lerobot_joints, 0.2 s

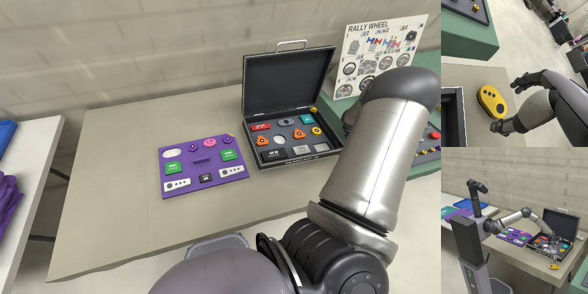R joints 126 38 -33 80 140 48 -56, 295 -587 89, 0 0 -100, -79 -61 0, 61, tips 12 2 105, 20 76 106, 5 76 106, -8 34 55. Torso joints 743. Base. Head -14 57. Camera 118 -20 662, 52 -13 -84, -25 -97 0
{"j1.pos": 125.7, "j2.pos": 38.4, "j3.pos": -33.4, "j4.pos": 80.0, "j5.pos": 139.6, "j6.pos": 47.8, "j7.pos": -55.7, "grip.pos": 76, "thumb_x.pos": 12.2, "thumb_y.pos": 2.3, "thumb_z.pos": 104.6, "index_x.pos": 20.2, "index_y.pos": 76.0, "index_z.pos": 105.6, "middle_x.pos": 5.5, "middle_y.pos": 75.7, "middle_z.pos": 105.6, "ring_x.pos": -8.3, "ring_y.pos": 33.7, "ring_z.pos": 55.2, "t1.pos": 742.5, "forward.pos": 0.0, "left.pos": 0.0, "turn_left.pos": 0.0, "pan.pos": -14.3, "tilt.pos": 57.3}

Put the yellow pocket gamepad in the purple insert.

{"j1.pos": 118.9, "j2.pos": 46.2, "j3.pos": -27.1, "j4.pos": 72.1, "j5.pos": 138.6, "j6.pos": 52.4, "j7.pos": -50.4, "grip.pos": 76, "thumb_x.pos": 12.2, "thumb_y.pos": 2.3, "thumb_z.pos": 104.6, "index_x.pos": 20.1, "index_y.pos": 76.7, "index_z.pos": 105.5, "middle_x.pos": 5.5, "middle_y.pos": 75.9, "middle_z.pos": 105.6, "ring_x.pos": -8.3, "ring_y.pos": 33.7, "ring_z.pos": 55.3, "t1.pos": 742.8, "forward.pos": 0.0, "left.pos": 0.1, "turn_left.pos": 0.0, "pan.pos": -14.4, "tilt.pos": 57.2}
